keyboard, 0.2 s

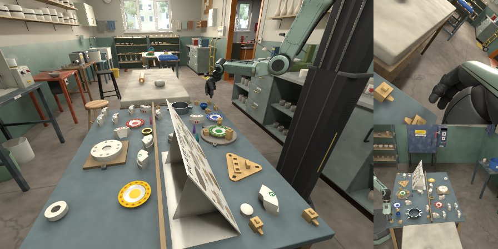R 172 417 1234, 0 100 0, -20 0 98, 44, tips 19 25 149, 31 87 150, 9 88 150, -13 48 79. Base. Camera 501, 0 48 88, 100 1 0

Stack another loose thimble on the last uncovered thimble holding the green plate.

> a2 f21 s1 x5 thumb 0 4 0 index 0 -2 0 middle 0 -1 0
